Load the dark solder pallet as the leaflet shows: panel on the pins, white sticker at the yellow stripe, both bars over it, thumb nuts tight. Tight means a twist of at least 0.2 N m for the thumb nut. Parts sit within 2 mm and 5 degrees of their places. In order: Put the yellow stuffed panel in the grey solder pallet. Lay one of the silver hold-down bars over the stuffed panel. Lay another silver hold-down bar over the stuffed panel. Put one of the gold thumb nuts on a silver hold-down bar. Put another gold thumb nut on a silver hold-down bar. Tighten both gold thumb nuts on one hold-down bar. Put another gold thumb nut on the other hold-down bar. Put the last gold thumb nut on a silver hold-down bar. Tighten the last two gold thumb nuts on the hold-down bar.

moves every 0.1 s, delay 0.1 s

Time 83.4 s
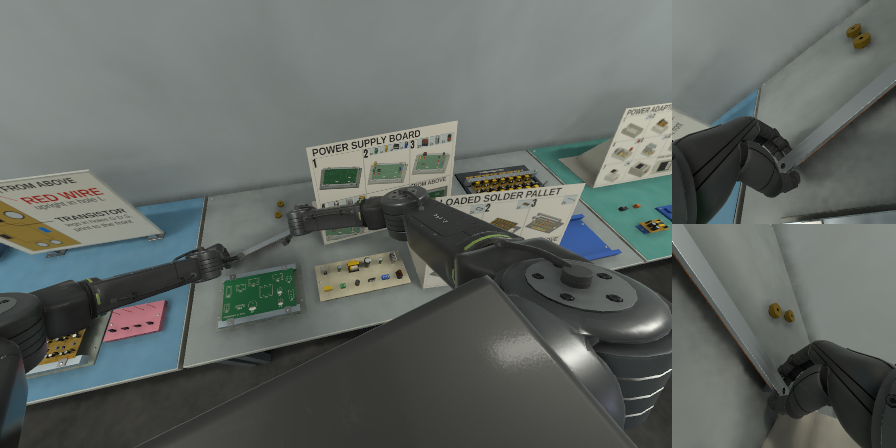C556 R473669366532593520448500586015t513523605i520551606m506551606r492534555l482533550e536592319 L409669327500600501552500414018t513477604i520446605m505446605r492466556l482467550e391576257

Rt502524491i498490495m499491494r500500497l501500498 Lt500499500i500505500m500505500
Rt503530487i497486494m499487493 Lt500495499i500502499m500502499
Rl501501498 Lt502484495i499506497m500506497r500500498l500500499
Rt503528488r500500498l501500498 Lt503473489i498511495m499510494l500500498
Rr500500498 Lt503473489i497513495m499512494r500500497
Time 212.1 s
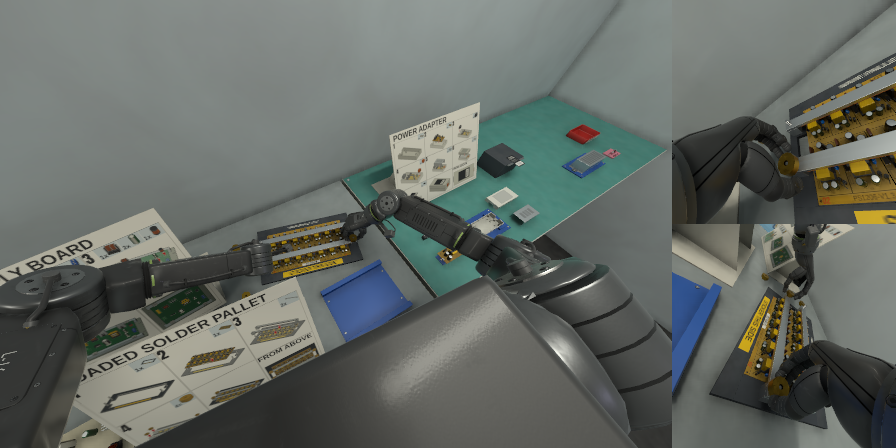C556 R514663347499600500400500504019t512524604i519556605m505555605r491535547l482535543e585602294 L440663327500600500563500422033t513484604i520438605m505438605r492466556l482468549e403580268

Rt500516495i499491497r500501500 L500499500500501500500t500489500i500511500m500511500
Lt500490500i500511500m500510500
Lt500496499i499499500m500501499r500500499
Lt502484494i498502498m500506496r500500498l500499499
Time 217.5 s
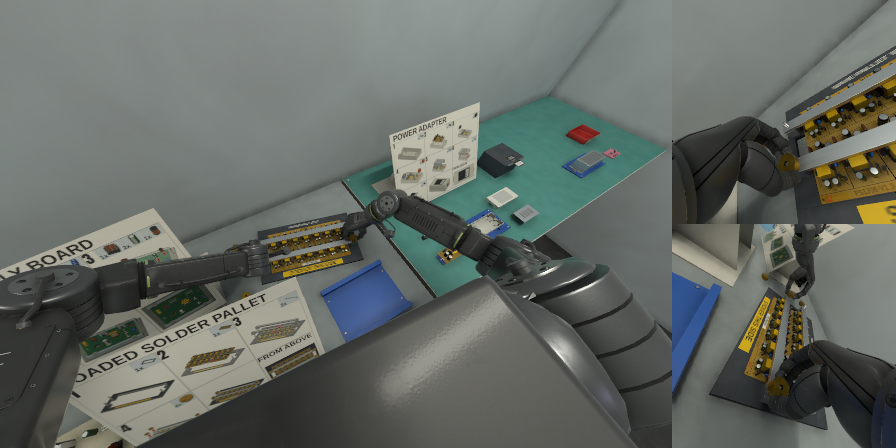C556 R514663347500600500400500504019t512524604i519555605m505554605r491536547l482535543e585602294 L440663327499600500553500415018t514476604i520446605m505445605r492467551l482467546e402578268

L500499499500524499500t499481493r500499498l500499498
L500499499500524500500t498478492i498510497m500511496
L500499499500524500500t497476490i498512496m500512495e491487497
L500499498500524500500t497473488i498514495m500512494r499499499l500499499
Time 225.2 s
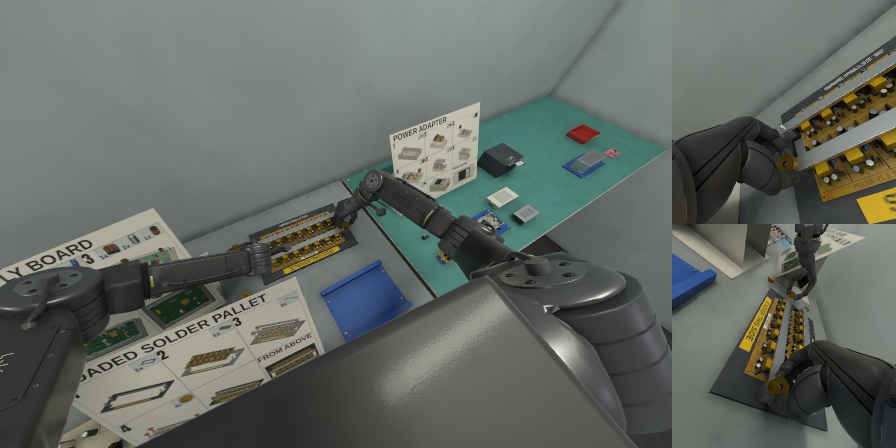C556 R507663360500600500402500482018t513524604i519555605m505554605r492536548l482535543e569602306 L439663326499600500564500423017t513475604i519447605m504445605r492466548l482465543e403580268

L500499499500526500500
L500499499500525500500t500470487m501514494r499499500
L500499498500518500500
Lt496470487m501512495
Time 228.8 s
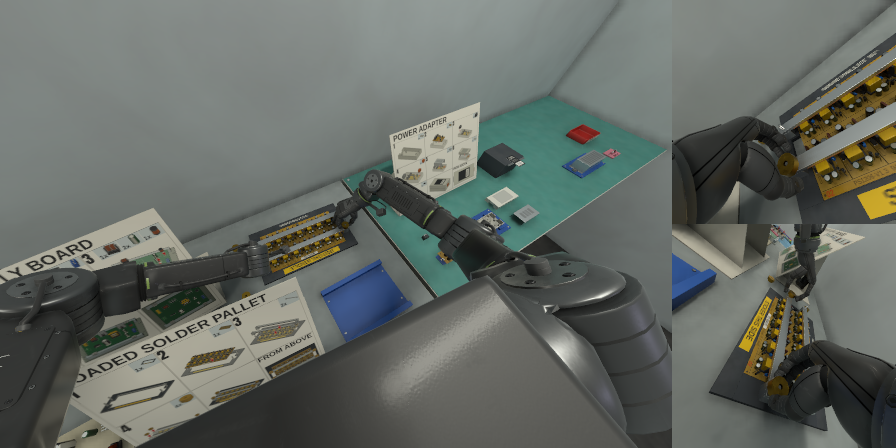C556 R507663360500600500402500482018t513524604i521555605m505554605r492536548l482535543e569602306 L439663326500600500564500423034t513484605i520437606m506437605r491466556l482467550e402580267

hold
Lt500497500i500504500m500503500
Lt500491500i500510500m500509500
Lt500488500i500512500m500512500
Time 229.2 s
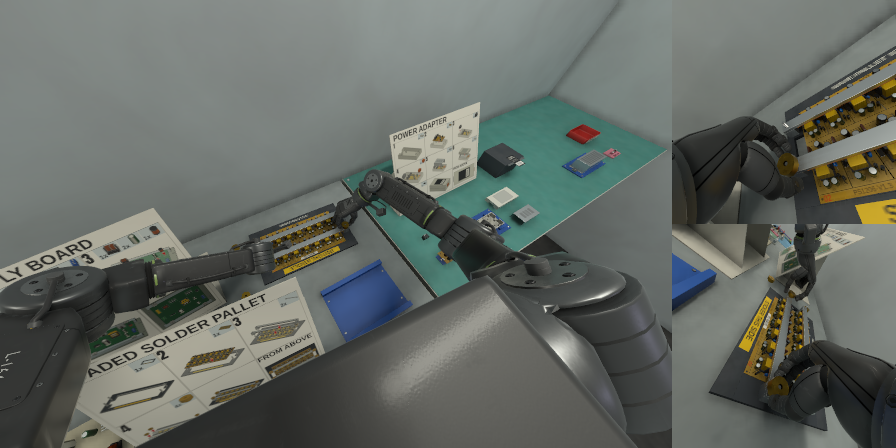C556 R507662360500600500402500482018t513524604i521555605m505554605r492536548l482535543e569602306 L439662326500600500571500429033t513483605i520438606m506438605r491466556l482467550e404581268

Lt500495499i499504499m500502499
Lt501488496i498506497m499505497r500500498l500500499
Lt502476490i498510495m499510494l500500498
Lt503472488i498514495m499514494r500500497
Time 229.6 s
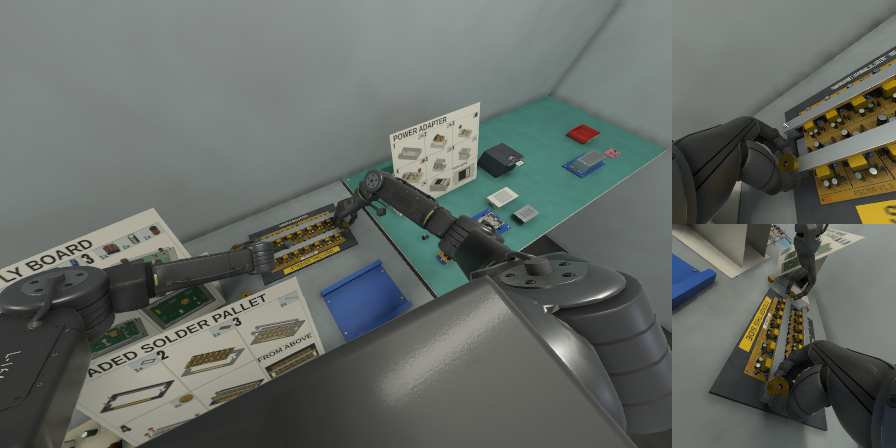C556 R507662360500600500402500482018t513524604i521555605m505554605r492536548l482535543e569602306 L439662326500600500571500429021t513477605i520445606m506443606r491466556l482467550e404581268

Ll501500498
Lt503473488i498514495m499515494r500500498l501500498
Lr500500498
Lr500500498l500500498
hold
Lr500500498l500500498
hold
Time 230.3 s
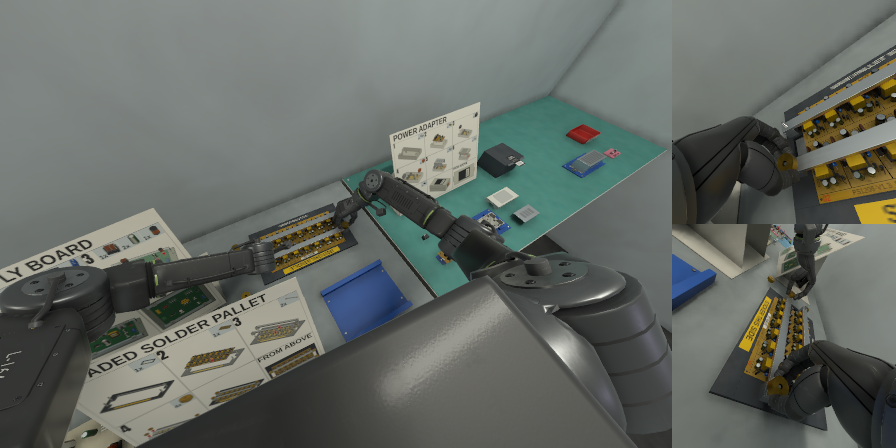C556 R507662360500600500402500482018t513524604i521555605m505554605r492536548l482535543e569602306 L439663326500600500571500429017t513475604i520447605m504444605r492467550l482467545e404581268

Rt504528487i496483493 Lr500499498l500499499
hold
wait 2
L500499499500507500500r500499499l500499499
R499499498 L500499499500515500500
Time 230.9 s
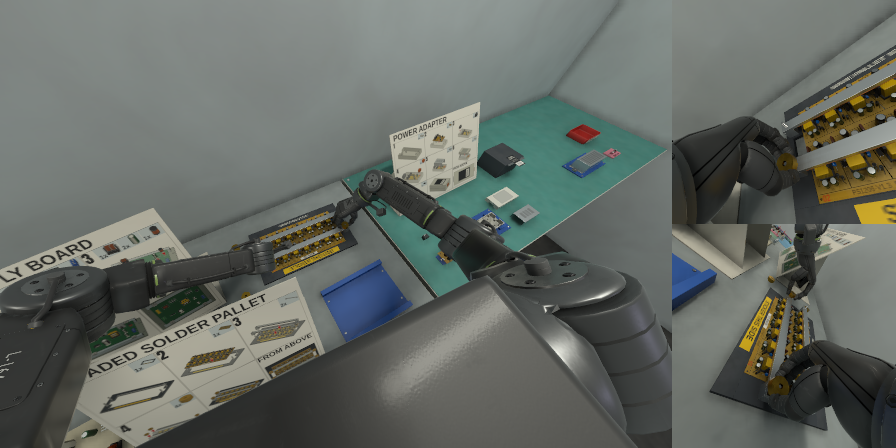C556 R507662360500600500402500482018t513525604i519556605m505554605r492536548l482535543e569602306 L439663326500600500571500429017t513475604i520447605m504444605r492466549l482466544e404581268

L500499500500522500500
R498499498 L501498500500525500500e489488497
L501498500500526500500t501473488r500499499
R497499498 L502499500500525500500
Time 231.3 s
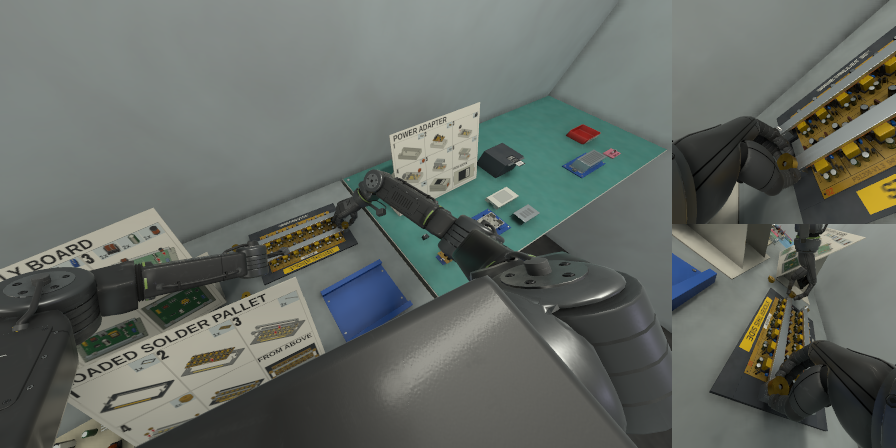C556 R507662360500600500402500482018t513524604i519555605m505554605r492536548l482535543e569602306 L439663326500600500554500416016t515474604i520447605m504445605r492465548l482465543e401579267

L502499499500519500500
Lt498473488
hold
Lt496474488
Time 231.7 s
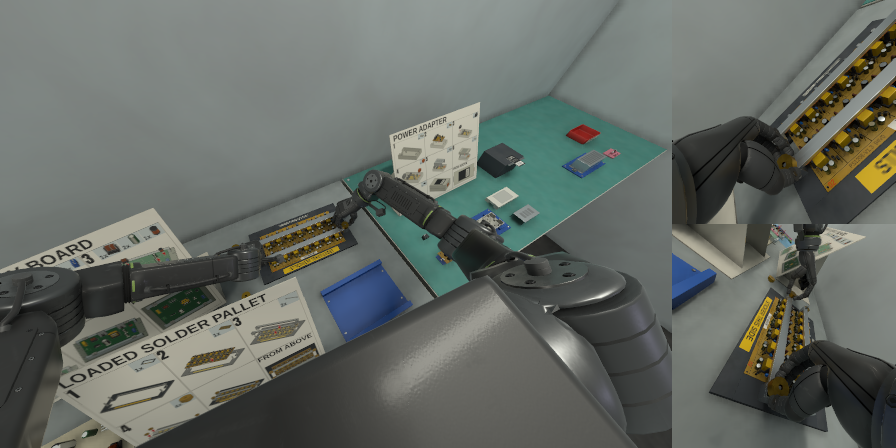C556 R507663360500600500402500482018t513524604i519555605m505553605r492536548l482535543e569602306 L439663326499600500537500407015t516474604i520448604m503445605r492464547l482465543e399576266

hold
hold
Rt505537481i498480492m499486495 L501498499500508499500t499467482i497515494m501519491
Rt506539479i498479491m499485494 L501498500500516499500t499465480i497516493m501520489
Rt506539478 L500498500500522500500t499464479i497517493m502523488e493489498
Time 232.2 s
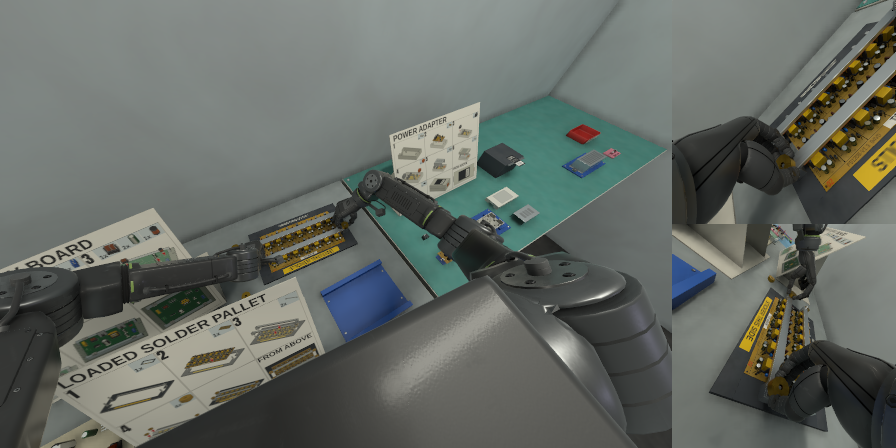C556 R507662360500600500402500482017t513524604i520555605m505553605r492536548l482535543e568602306 L440663326500600500533500406012t515472603i520450604m500444605r492464547l482465543e398576266

Ri496479491 L500498500501524500500i497515494m505524488
R498499498 L500498499501518500500
Rm500484492 Lt498466479m501526486
Rt506535482i494481492m500484493l500500499 Lt498470483i499509496m500526487
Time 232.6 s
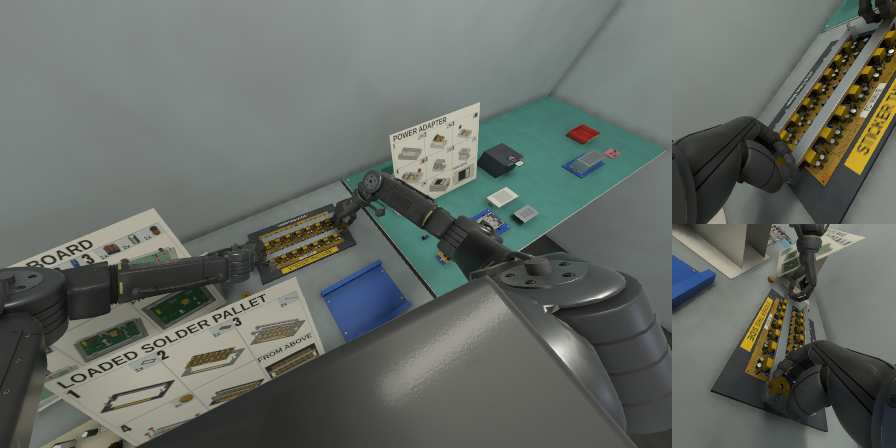C556 R506663360500600500402500482016t512525603i523554605m504554605r492536548l482535543e568602306 L440663327500600500513500401003t514467602i518460601m504444605r492464547l482465543e396573265

Rt505528488i495484494m500489495r499501499
Rt505529487m500488495 Lt498472484m499525487
Rt505531484i497478491m501485493 Lt506472484i502509496m499519491
Rt505533482i496473489m500481491 Lt506481491i503509497m499511495
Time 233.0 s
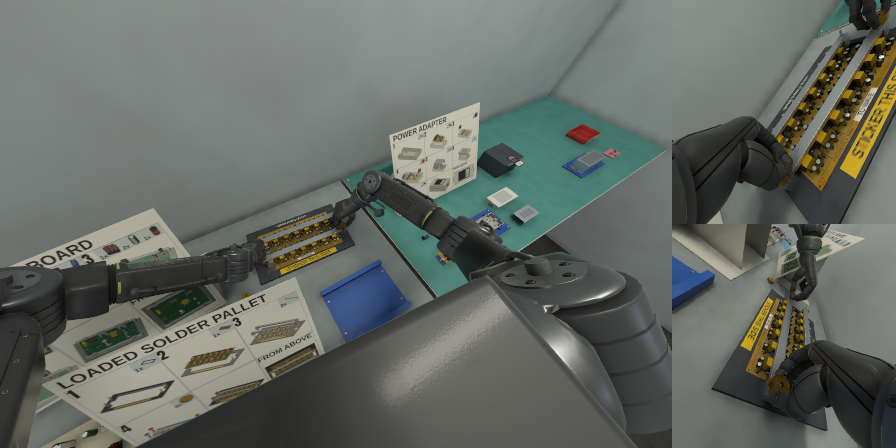C556 R505663359499600500402499482017t513527603i520558606m504556606r491537547l482535542e568602306 L441663327500600501508501400000t510462600i515457602m506453603r492464547l482465543e396573265

Rt505534481i497472488m500480490 Lt505487495i502506498m499508497
Lt503495498i499506498m499507498
Rt504533481m501483492 Lt503497499i499504499m499507498
Rt503530484i497474489m499484493 L498500498t502501501i500501500m499504499r500500501l500500501
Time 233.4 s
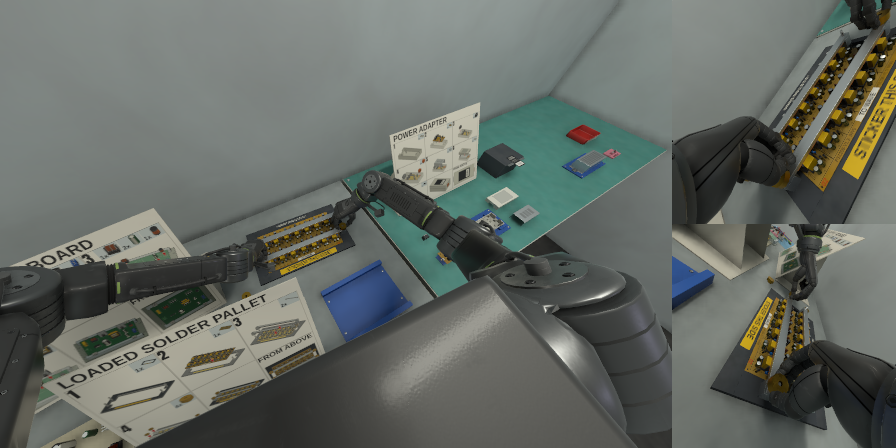C556 R506663359499600500402499482016t514528603i520558606m505554605r491537547l482535542e568602306 L441662327500600501508501400000t512457599i519457603m506453604r492464547l482465543e396573265

R502499499t502528486i498475490m500486494 L499501498t501513503i501492501m500495500l501502502
Rt502527487i498476490 L499501498t501523504i501484501m500487500r500502505l501502505
Rt502526488i496477491m501487495 Lt501524504i501484501m500485501l500501504
R501499499500500500500t501526488m500488495 Lt499520502i500488500l500500503
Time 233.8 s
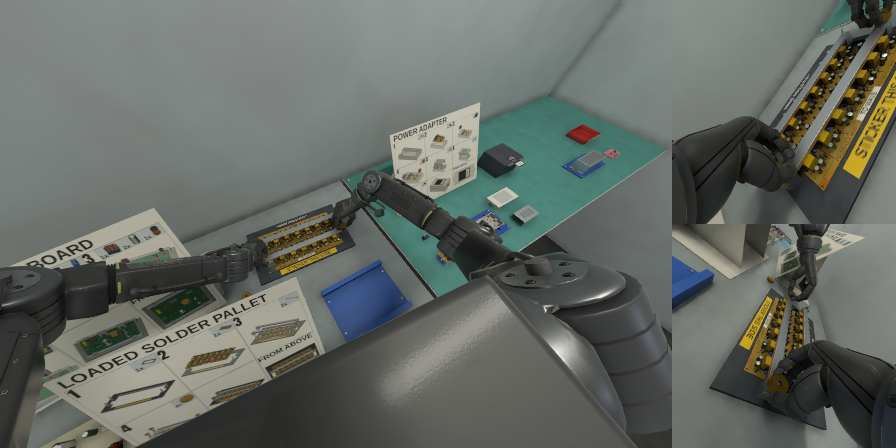C556 R506663359500600500402500482016t515527603i523557605m505554605r491537547l482535542e568602306 L441663327500600501509501400014t513472603i520446605m506444605r492465550l482467546e396573265

Ri494479492 Lt500510500r500500502
Lt500503500m500499500l500500501
Rt500526488m499489495 Lt500499500r500500502l500500501
Rt500525489 Ll500500501
Lr500500502l500500501
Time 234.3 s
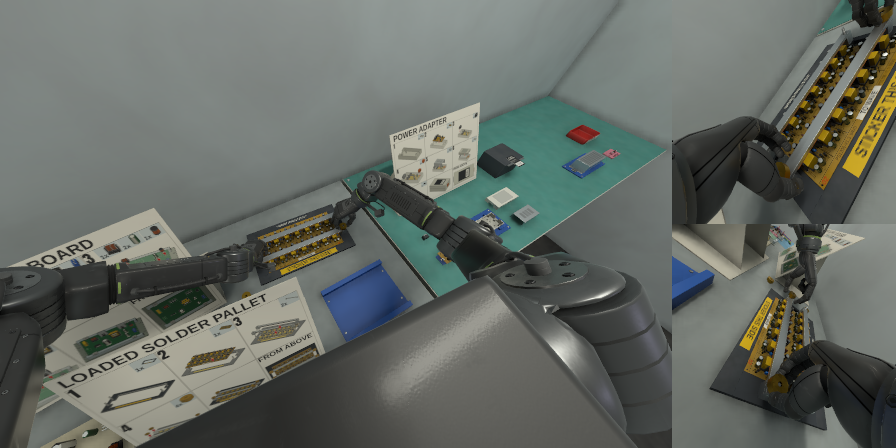C556 R506663359499600500402499482017t514526603i519558605m505554605r491537547l482535542e568602306 L440663327500600501509501400035t513485604i520438605m506437605r492466553l482467548e396573265

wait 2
L497499498
L493499497
L489499496
L488500495500498500500
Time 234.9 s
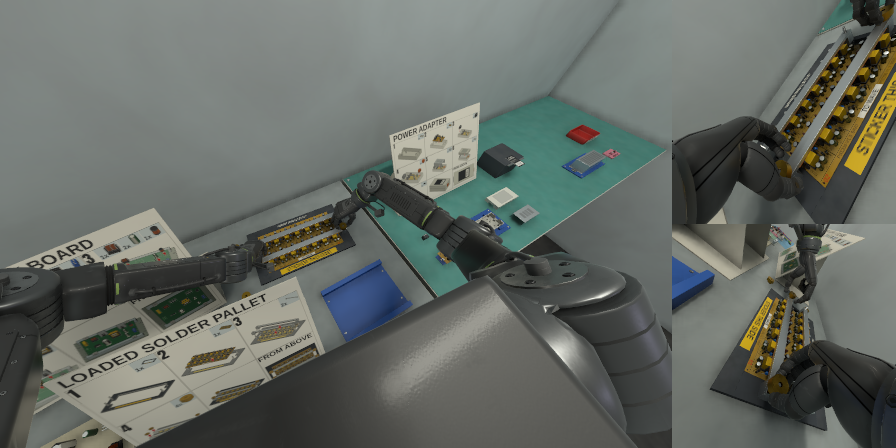C556 R506663359500600500402499482017t514526604i519557605m504554605r491537547l482535542e568602306 L439663326500600501509501400034t513484604i520438605m506437605r492466555l482467549e395573264

L491500496500486500500e500502499
L495500497500472500500e508509504
L499499498500460500500e515515508
Rt500525489 L501499498500455500500
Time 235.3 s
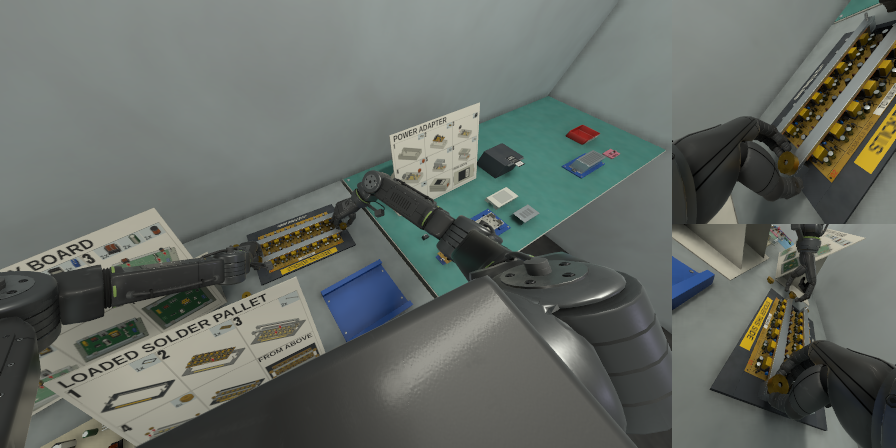C556 R506663360500600500402500482017t514526604i519557605m504554605r491537547l482535542e568602307 L437663326500600500520500402034t513484604i520437605m506437605r492466555l482467549e395573263

L501499498500458500500
L501499499500465500500
L500499500500477501500
hold
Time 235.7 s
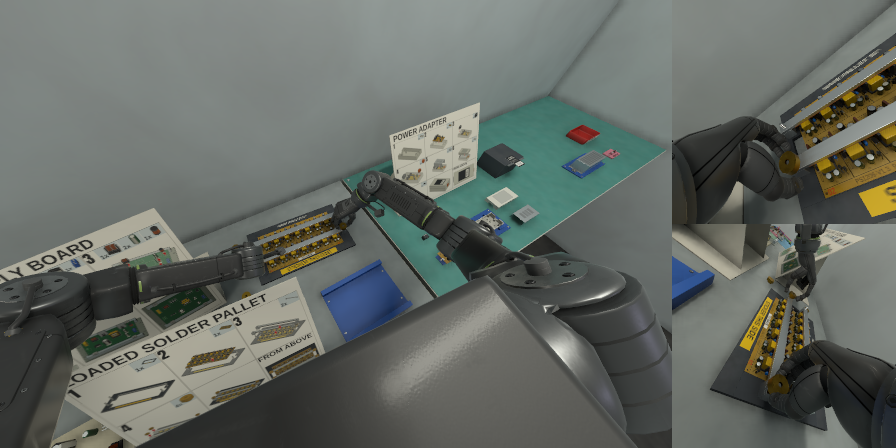C556 R506663359500600500402500482017t513526604i519557605m504554605r491537547l482535542e568602306 L436663325501600500563500422034t513484604i520437605m506437605r492466555l482467549e400579266

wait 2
Rt499525489i498479492
hold
Lt500498500i500502500m500503499
Lt500492500i500507500m500509499
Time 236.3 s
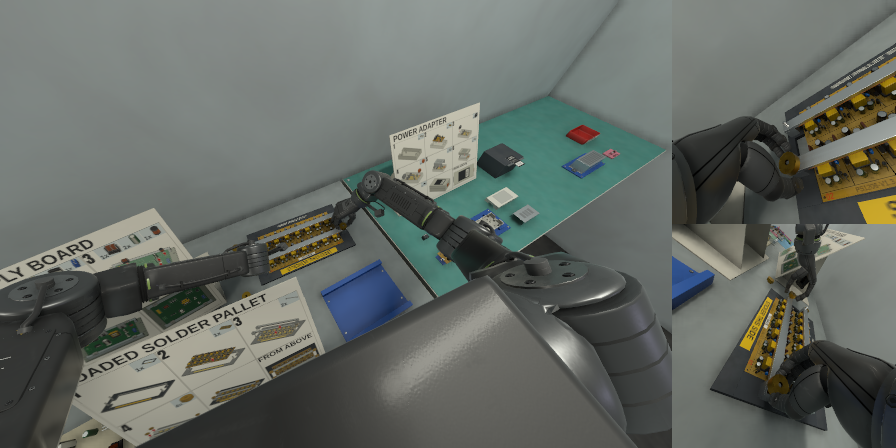C556 R506663359500600500402500482017t513526604i519557605m504554605r491537547l482535542e568602306 L436663326500600500568501427034t513484604i520437605m506437605r492466555l482467549e402581267

Lt500489500i500511500m500512500
Lm500508500
Lt501494498i499501499m499501498
Lt502483494i498505498m499506496r500500498l501500498
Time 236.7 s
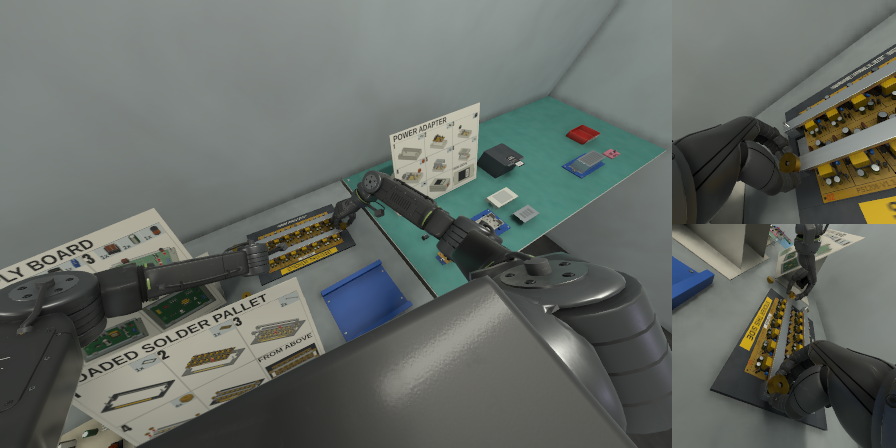C556 R506663359500600500402500482017t513526604i519557605m504554605r491537547l482535542e568602306 L436663326499600500568501427021t513478605i521444606m506445606r492466555l482467549e402581266

Lt503473488i498511496m499511494
Li498512496m500512495r500500498
Lt503473488i498515495m500515494r500500498l500500498
Lt502474489r500500498
Lr500500498l500500498
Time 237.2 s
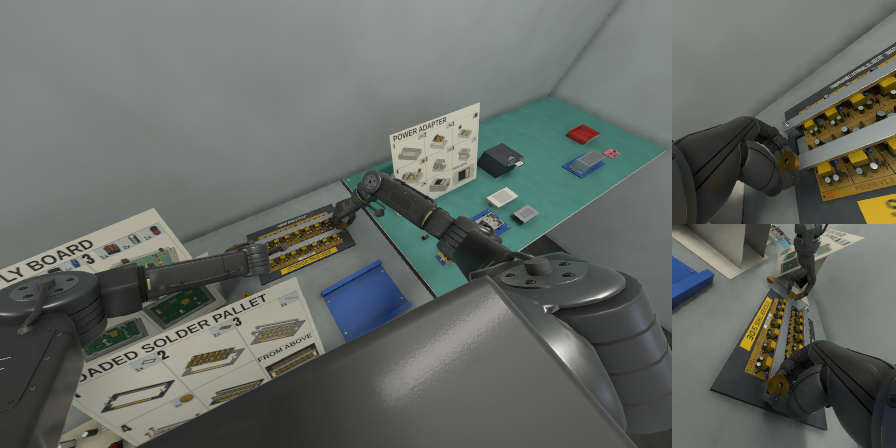C556 R506663360500600500402500482017t513526604i519557605m504554605r491537547l482535542e568602306 L437663326499600500568501427018t513475604i520444605m506444604r492466552l482467547e402581266

Lr500500498l500500498
hold
Rt499525489 Lt502473488r500500498l500499498
L500499498500501500500
L500499498500508500500r499499498e496494500
L500499498500515500500
L499499499500521500500
